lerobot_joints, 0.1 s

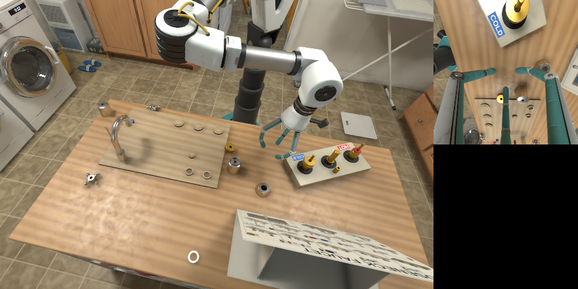R joints 76 64 -87 119 81 -92 131, 466 -325 91, -11 -9 -99, 27 -96 6, 52, tips 0 -32 200, 28 16 200, -28 16 200. Torso joints 427. Base. Camera 699 -757 698, -47 36 -81, 56 83 5
{"j1.pos": 75.6, "j2.pos": 63.7, "j3.pos": -87.1, "j4.pos": 119.4, "j5.pos": 81.1, "j6.pos": -92.0, "j7.pos": 130.7, "grip.pos": 30, "thumb_x.pos": 0.0, "thumb_y.pos": -32.2, "thumb_z.pos": 199.7, "index_x.pos": 28.4, "index_y.pos": 16.0, "index_z.pos": 199.9, "middle_x.pos": -28.0, "middle_y.pos": 16.4, "middle_z.pos": 199.8, "t1.pos": 427.0, "forward.pos": 0.0, "left.pos": 0.0, "turn_left.pos": 0.0}

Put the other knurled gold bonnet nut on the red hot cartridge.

{"j1.pos": 74.3, "j2.pos": 69.7, "j3.pos": -89.7, "j4.pos": 124.6, "j5.pos": 79.5, "j6.pos": -93.7, "j7.pos": 122.9, "grip.pos": 30, "thumb_x.pos": 0.0, "thumb_y.pos": -32.0, "thumb_z.pos": 199.7, "index_x.pos": 28.1, "index_y.pos": 16.0, "index_z.pos": 199.9, "middle_x.pos": -28.0, "middle_y.pos": 16.2, "middle_z.pos": 199.9, "t1.pos": 427.0, "forward.pos": -0.1, "left.pos": 0.0, "turn_left.pos": 0.0}
